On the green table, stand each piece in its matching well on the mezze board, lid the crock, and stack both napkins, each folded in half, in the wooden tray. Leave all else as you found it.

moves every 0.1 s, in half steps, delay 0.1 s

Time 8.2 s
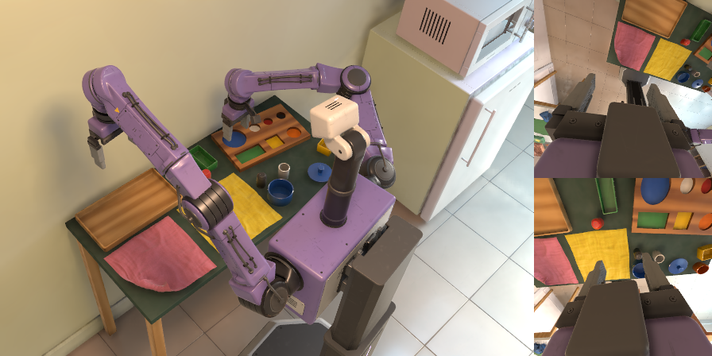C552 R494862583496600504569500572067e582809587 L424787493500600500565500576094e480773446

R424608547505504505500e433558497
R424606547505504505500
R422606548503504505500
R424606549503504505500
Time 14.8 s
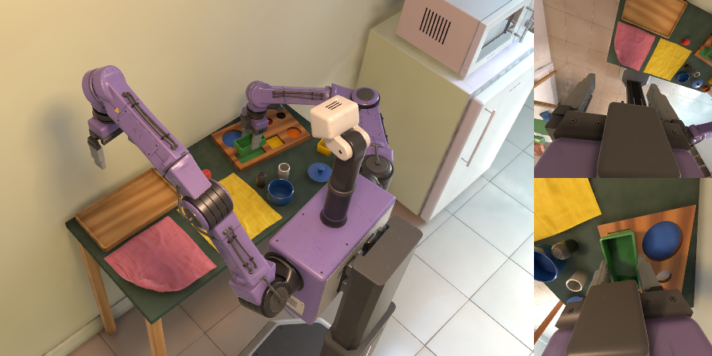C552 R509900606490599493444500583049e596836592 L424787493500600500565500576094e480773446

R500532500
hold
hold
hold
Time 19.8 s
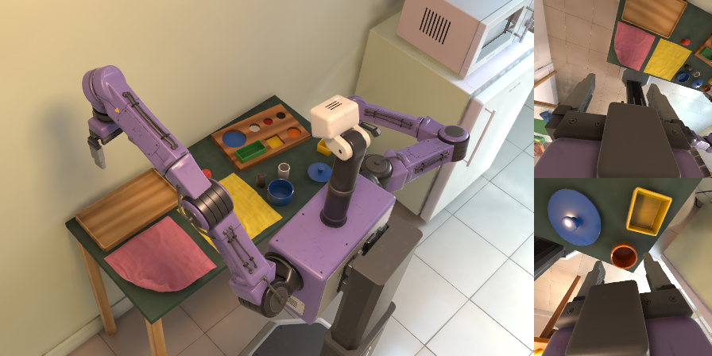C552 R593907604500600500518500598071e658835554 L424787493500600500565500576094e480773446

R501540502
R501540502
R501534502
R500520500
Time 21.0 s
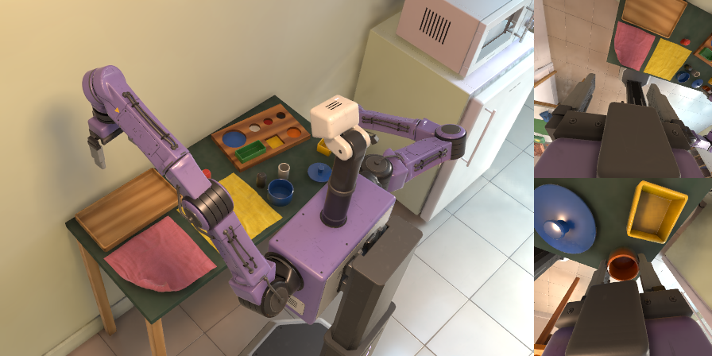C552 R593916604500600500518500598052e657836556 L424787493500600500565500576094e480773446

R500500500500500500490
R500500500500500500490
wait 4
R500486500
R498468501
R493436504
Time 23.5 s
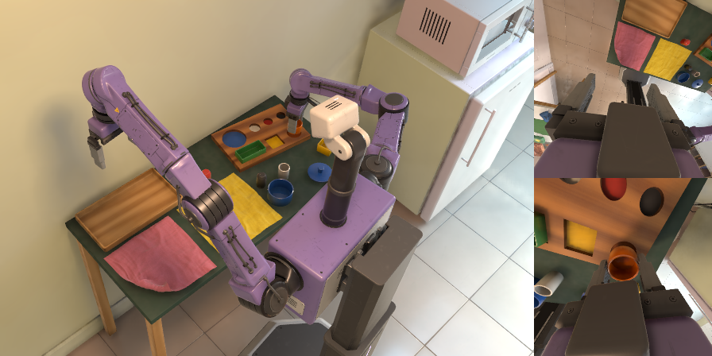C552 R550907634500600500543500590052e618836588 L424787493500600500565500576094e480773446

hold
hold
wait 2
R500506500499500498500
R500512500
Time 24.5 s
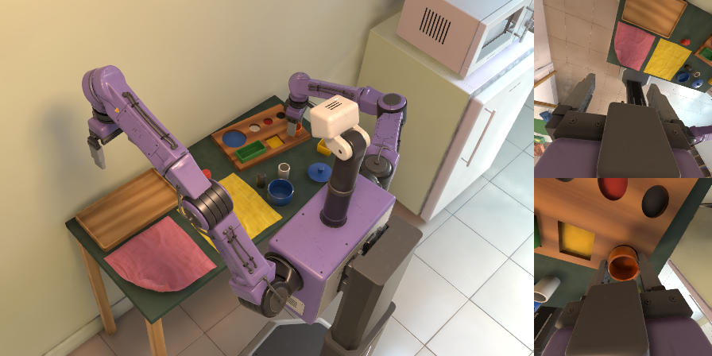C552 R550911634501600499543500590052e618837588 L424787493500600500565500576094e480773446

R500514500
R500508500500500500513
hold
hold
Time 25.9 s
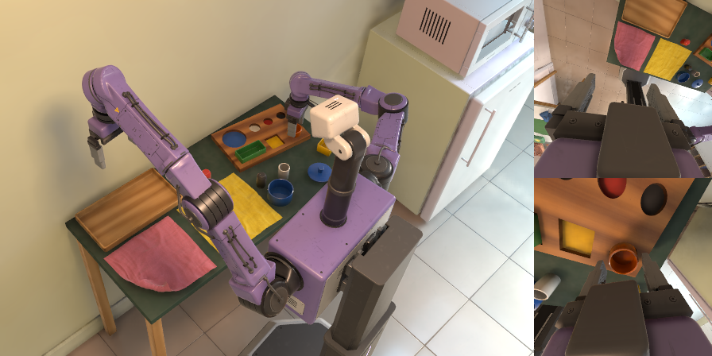C552 R551907634501600500543500590065e618836588 L424787493500600500565500576094e480773446

R587472456500514500506
R606492447500516500500
R612500445500516500500
R604504447500514500500
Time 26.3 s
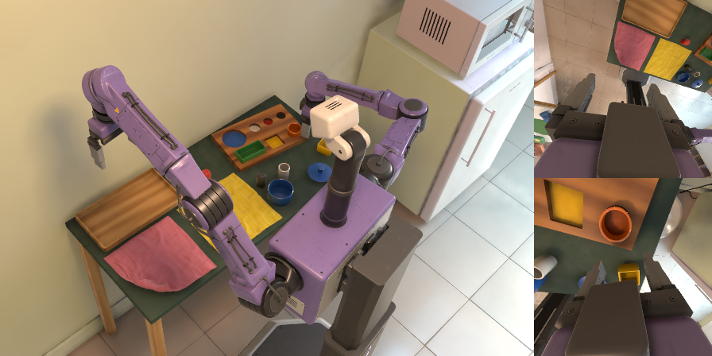C552 R565902626500600500550500587071e632835582 L424787493500600500565500576094e480773446

R589510453500514500500e575500438
R558520468e545498461
R531526483e520494482
R509524495
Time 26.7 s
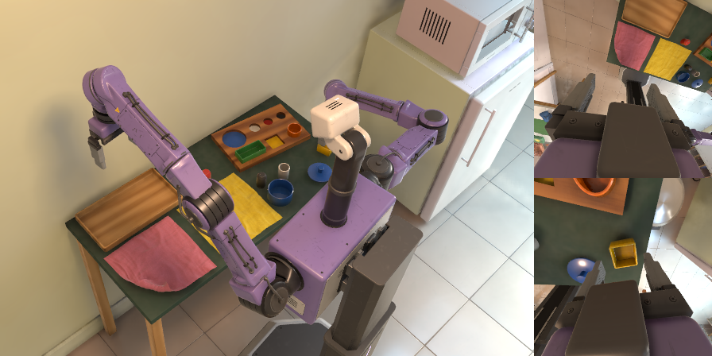C552 R579904619500600501556500583071e645836571 L424787492500600500565500576094e480773446

hold
hold
hold
hold
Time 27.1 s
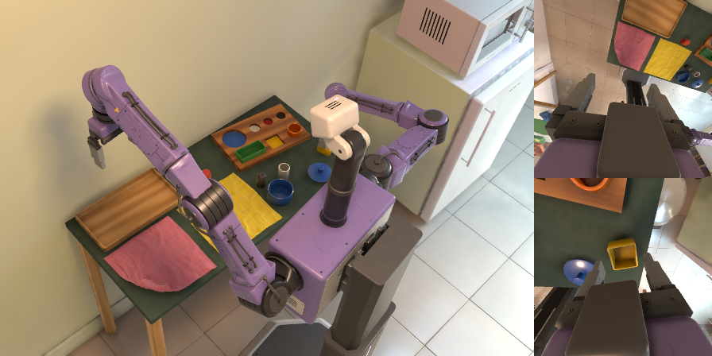C552 R579906619500600500556500583071e646835570 L424787493500600500565500576094e480773446

hold
hold
R500508500
R502518499
R502532499
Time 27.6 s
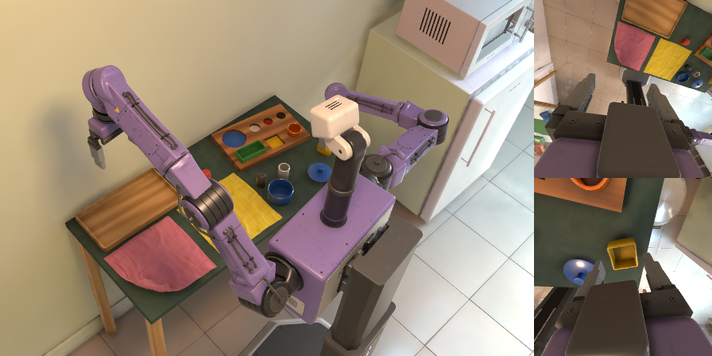C552 R579907619500600500556500583071e646835570 L424787493500600500565500576094e480773446

R502540501500502500500
R500540500
R500532500
R500520500
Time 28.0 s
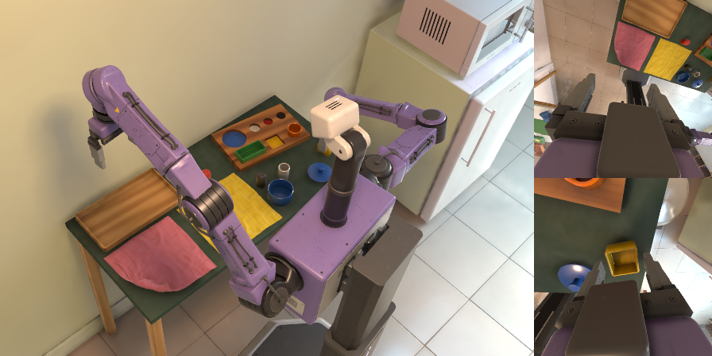C552 R580913619500600500557500583071e645836571 L424787493500600500565500576094e480773446

hold
hold
hold
R500500500500500500460
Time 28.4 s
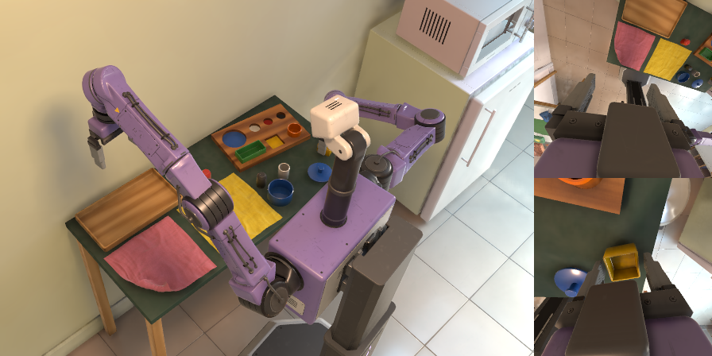C552 R580915619500600500557500582071e644836572 L424787493500600500565500576094e480773446

R500500500500500500460
R500500500500500500460
R500500500500500500490
R499500498500500500490
R499500498500500500490
hold
R500500500
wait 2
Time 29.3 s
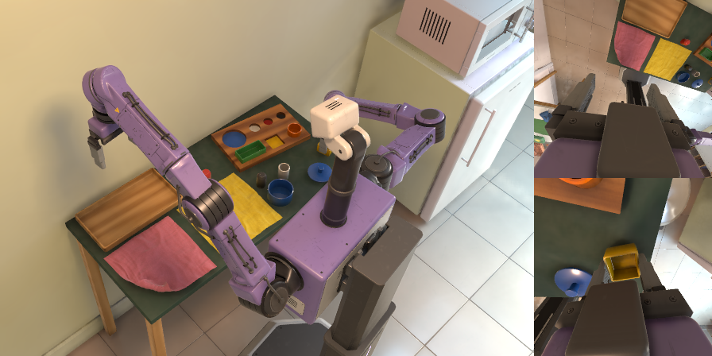C552 R579915619500600500557500582052e644836572 L424787493500600500565500576094e480773446

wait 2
R500484500
R500466500
R496430501
R485408500
R451414503500510500500 L499500498
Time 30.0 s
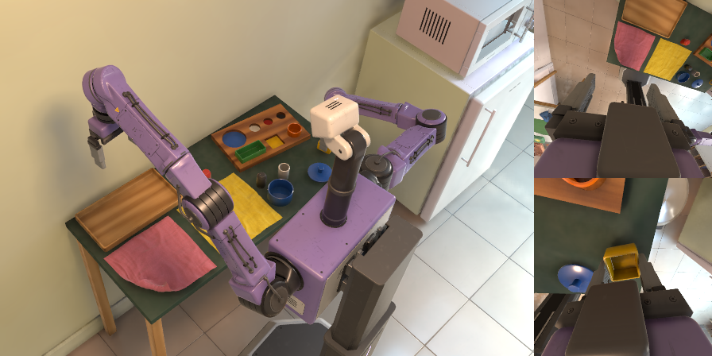C552 R579911619500600500557500582052e645836571 L424787493500600500565500576094e480773446

R416442504500520500500
R384472506500528500500
R370492508500530500500
R363498508500530500500
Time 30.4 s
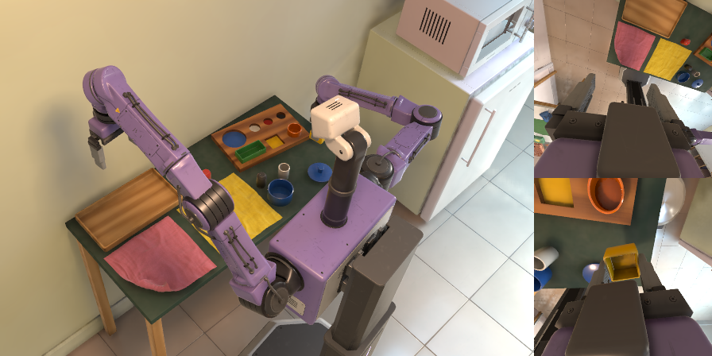C552 R568899620500600500564500577052e639835576 L424787492500600500565500576094e480773446

R363500508500530500500
R367500507501530502500
R375504507501530502500e392504537
R404518505501522502500
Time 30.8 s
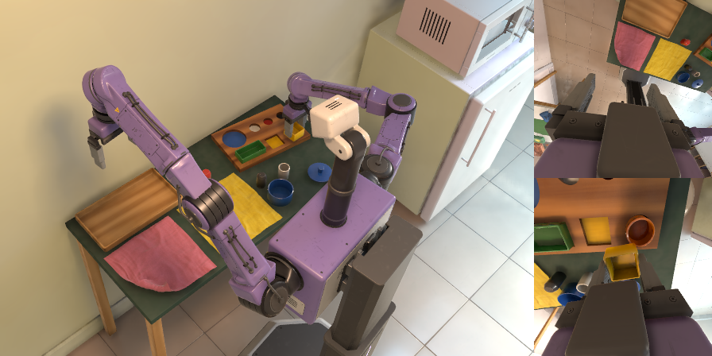C552 R546899621501600499577500564052e621835587 L424787493500600500565500576094e480773446

R437534505501514502500
R472544503
R490542503
R500530500
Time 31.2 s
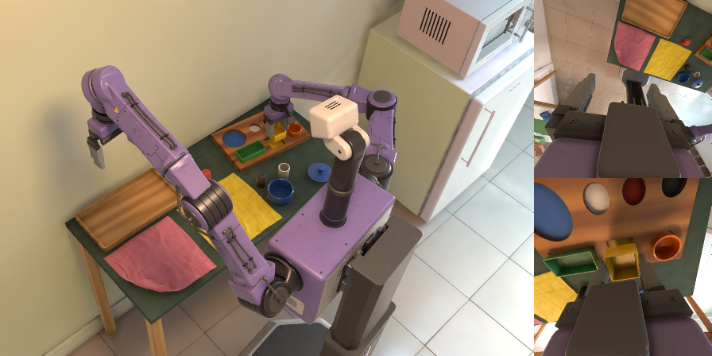C552 R532903622500600499583500556052e609836591 L423787493500600500565500576094e480773446

hold
hold
hold
hold
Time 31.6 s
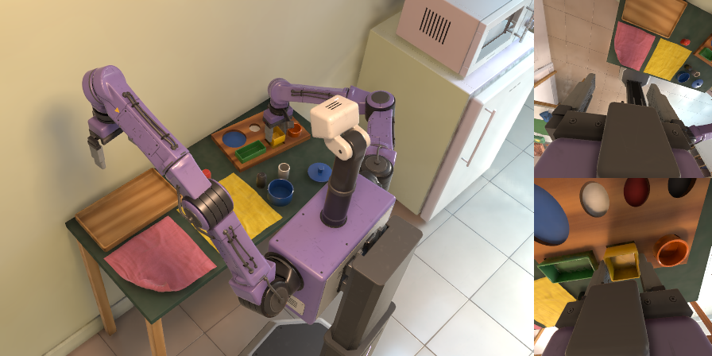C552 R532907622500600499583501556052e608837591 L424787493500600500565500576094e480773446

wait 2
R500504500502502499500
R499512498
R501518498
R501522498
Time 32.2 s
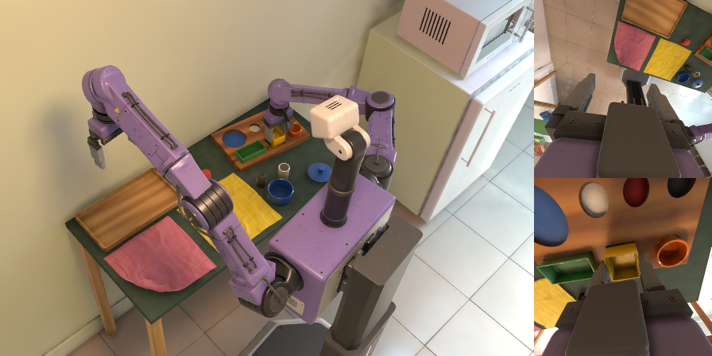C552 R532908622500600500583500555052e608837591 L424787493500600500565500576094e480773446

R500522500
R500520500
R500512500
R500506500500500500512
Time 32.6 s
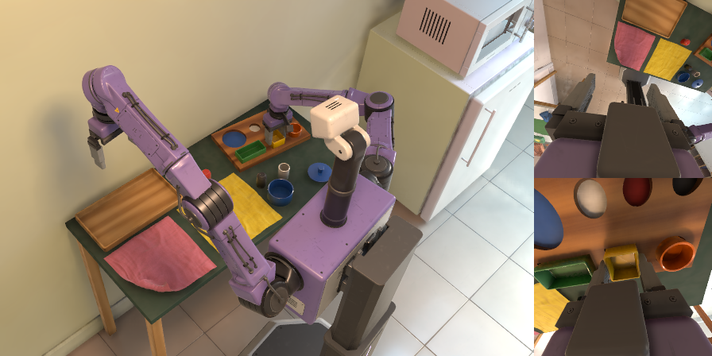C552 R532912622500600500583500555052e608838591 L424787493500600500565500576094e480773446

R499502498
hold
hold
R500500500
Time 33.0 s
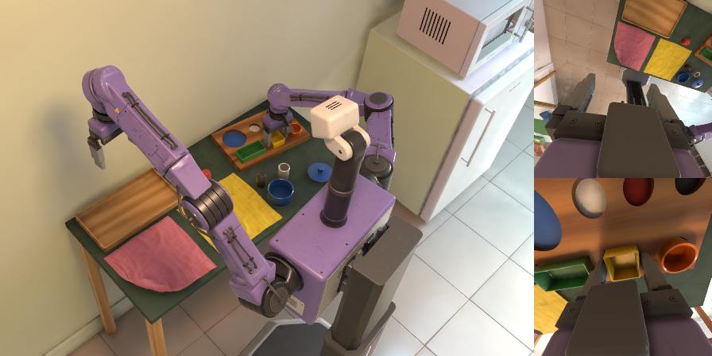C552 R532913622500600500583500555064e608838591 L424787493500600500565500576094e480773446

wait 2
R500486500
R499468498
R498438492
R496418478502498499500e512482499
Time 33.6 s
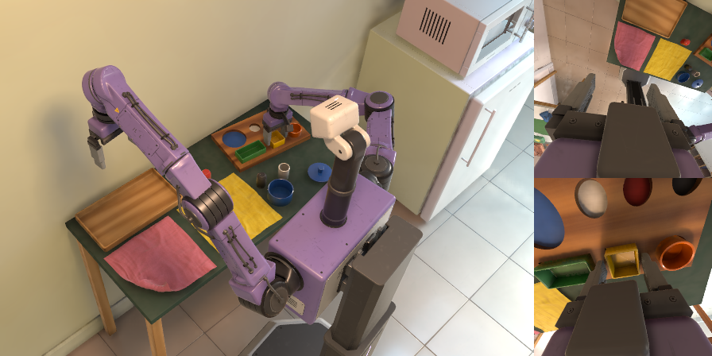C552 R532910622500600500583500555064e608838591 L424787493500600500565500576094e480773446

R487430445500492500500e512486499
R479458413499484498488e508494498
R472488387499478498500
R469500378500478500500
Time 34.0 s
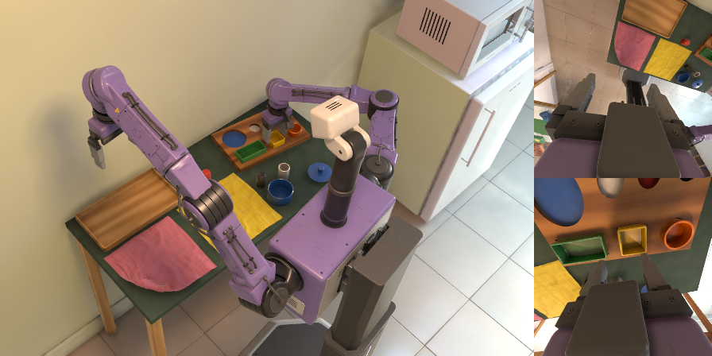C552 R530899612500600501580499560053e610835590 L424787492500600500565500576094e480774446

R470504373500478500500
R470504371498478501500
R471504375498478501500e469500506
R473504383498480501500e464504504
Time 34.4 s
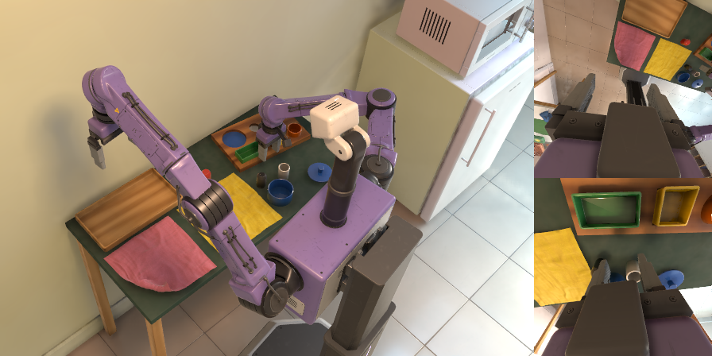C552 R525900591500600501572499570052e608834591 L424787493500600500565500576094e480774446

R477504407498484501500e468506503
R484502434
R491500465500494500500
hold
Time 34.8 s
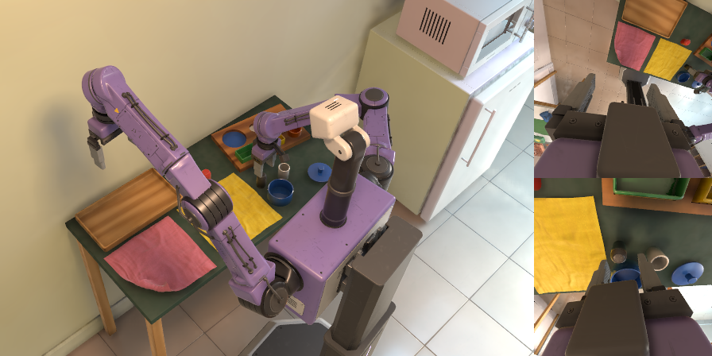C552 R521900576500600501565500576052e603835592 L424787492500600500565500576094e480774446

R499500496
hold
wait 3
R496514501498500501500
R494530502
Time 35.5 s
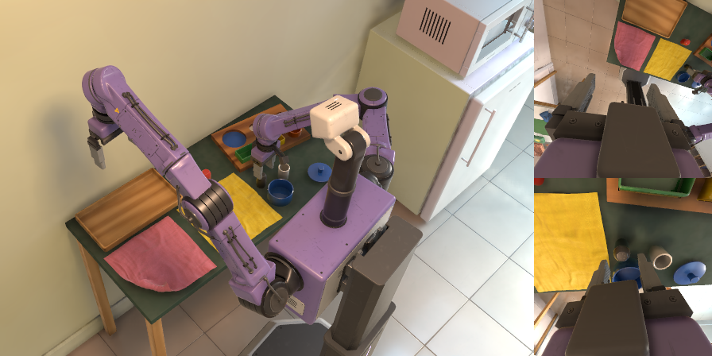C552 R520900575500600501565499576052e602835592 L424787493500600500565500576094e480774446

R494550502498500499500
R497562503
R498562501
R500552500
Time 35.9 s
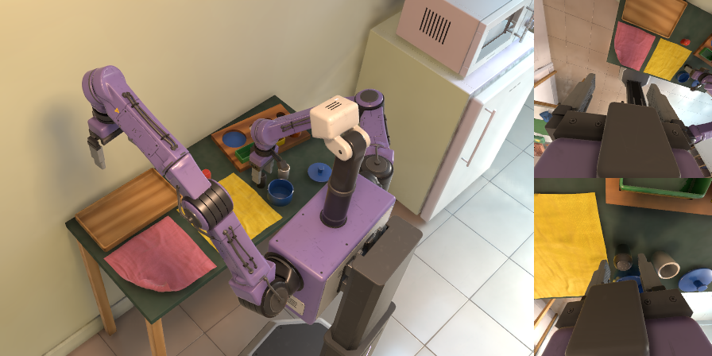C552 R520909576501600499565500576052e600837592 L424787493500600500565500576094e480774446

R500534500e498520499
hold
R500506500
hold
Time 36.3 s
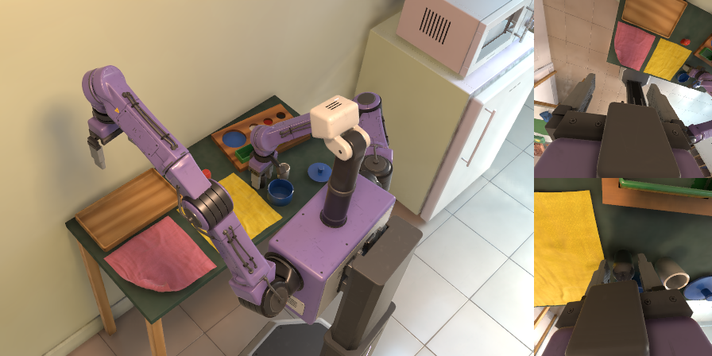C552 R520914576501600499565500576052e599840592 L424787493500600500565500576094e480773446

hold
R500500500500500500460
R500500500500500500460
R500500500500500500462
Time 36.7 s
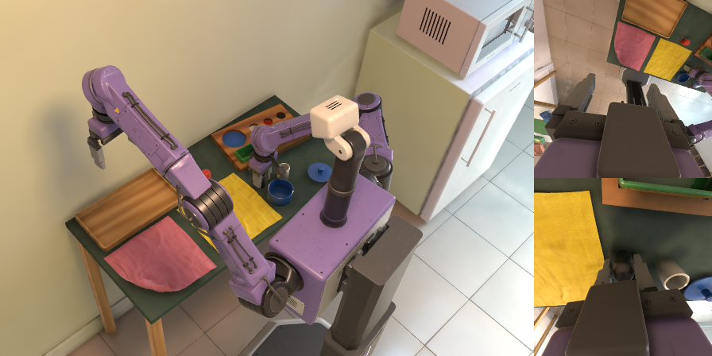C552 R519914576501600500565500576033e599840592 L424787493500600500565500576094e480773446

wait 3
R500484500
R500466500
R501430504
R503408512
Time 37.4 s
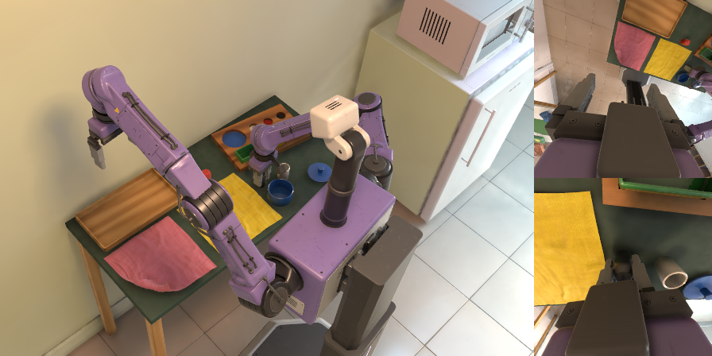C552 R519912576500600500565500576033e600839592 L424787493500600500565500576094e480773446

R512414546
R520440582e536484496
R528472613e540498493
R530490627e534506495
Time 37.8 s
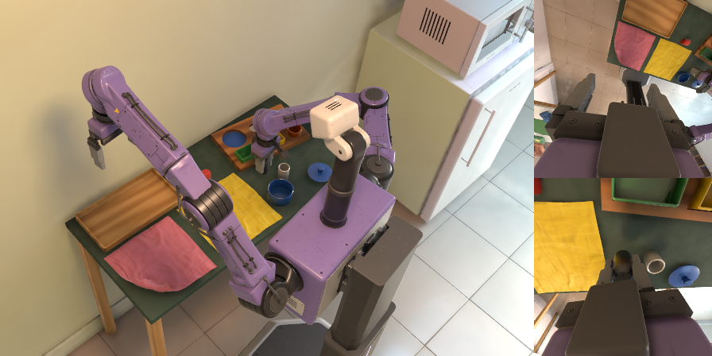C552 R521899582500600500565500576033e604834592 L424787492500600500565500576094e480773446

R531498632
R531500632
R531500630
R531500630
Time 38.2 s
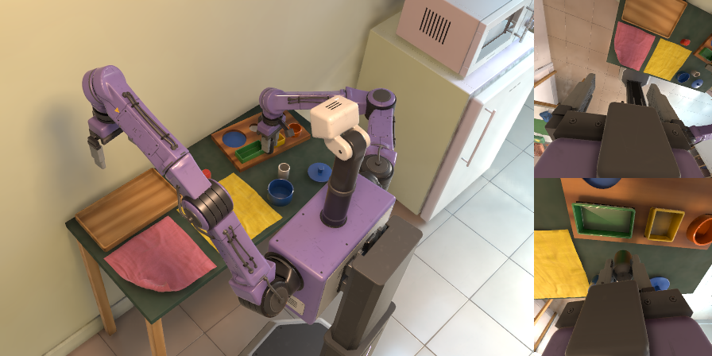C552 R526898603500600499565501576033e608835591 L424787493500600500565500576094e480774446

R531500632
R531500632e480508501
R531500632e474510503
R531500630e460512507
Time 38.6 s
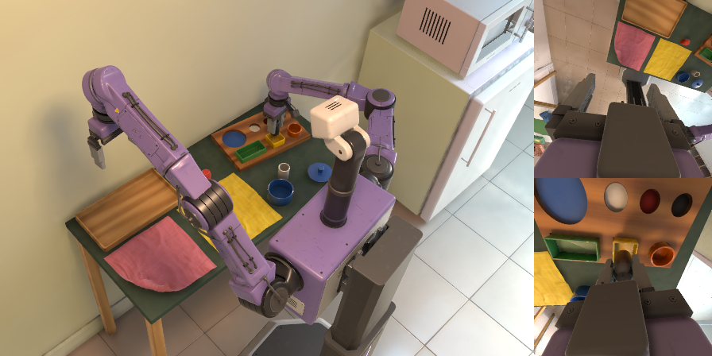C552 R532898625500600499565501576033e607835591 L424787493500600500565500576094e480774446

R530502629
R528504619
R521518592
R513532563
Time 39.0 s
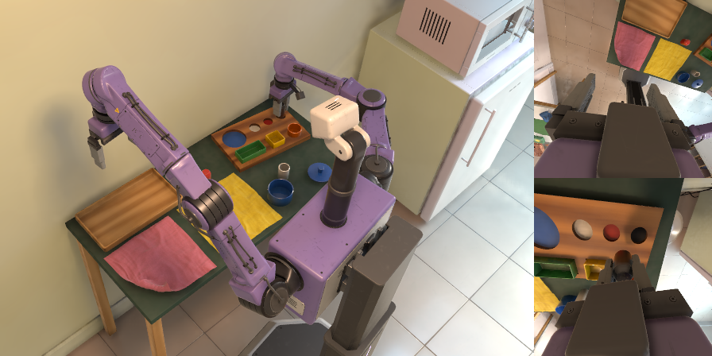C552 R537898647500600499565501576033e599837592 L424787493500600500565500576094e480774446

R506542531
R502542514
R499530502
hold
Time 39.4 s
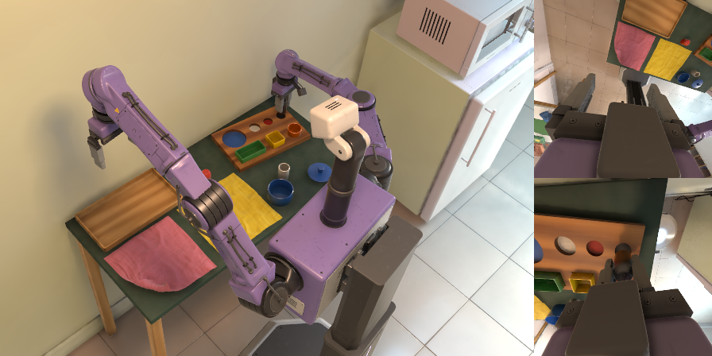C552 R539904655500600499565500576033e593839592 L424787493500600500565500576094e480774446

hold
hold
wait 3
R500506500
R498514501
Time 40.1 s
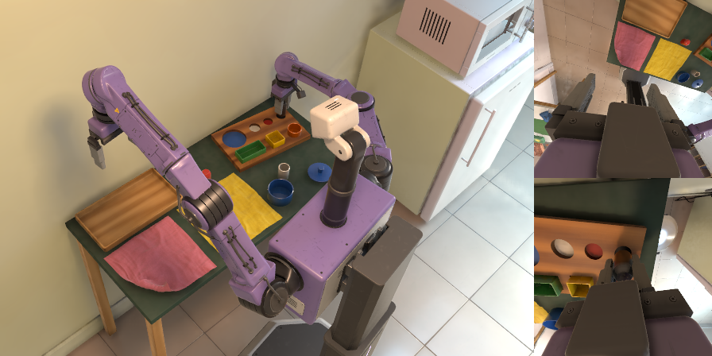C552 R539906655500600500565500576033e593839592 L424787493500600500565500576094e480774446

R498522501
R498524501
R498522501
R500520500
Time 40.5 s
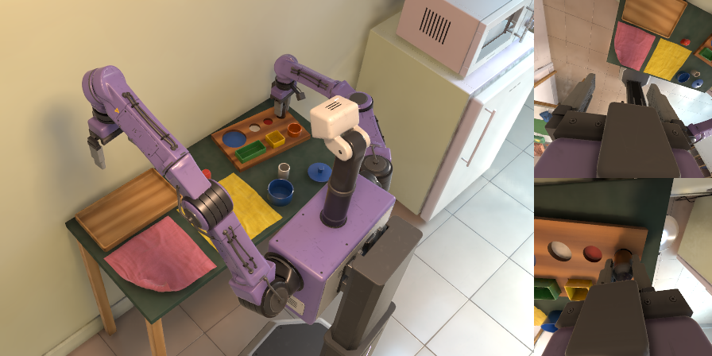C552 R539909655500600500565500576033e592841592 L424787493500600500565500576094e480774446

R500514500
R500508500500500500513
hold
hold
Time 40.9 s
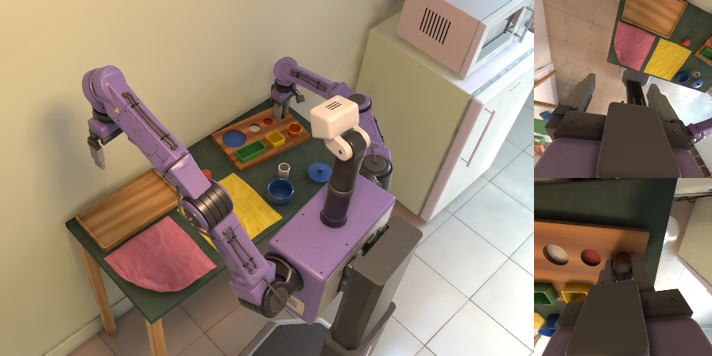C552 R539912655500600500565500576037e591841592 L424787493500600500565500576094e480774446

hold
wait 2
R500484500
R499464498
R497430495e515480502
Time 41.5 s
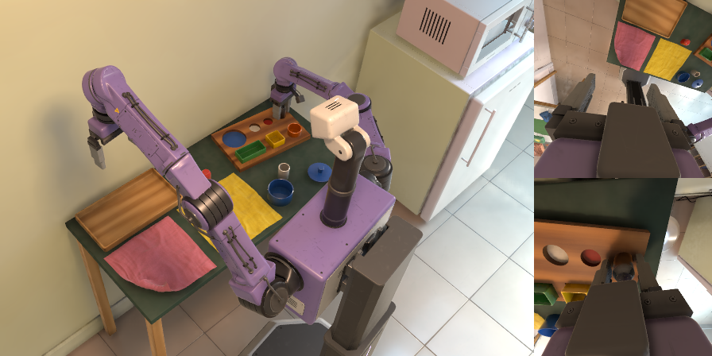C552 R538912655500600500565500576046e591841592 L424787493500600500565500576094e480774446

R490410484
R466418459
R442446431500500500506
R421476407
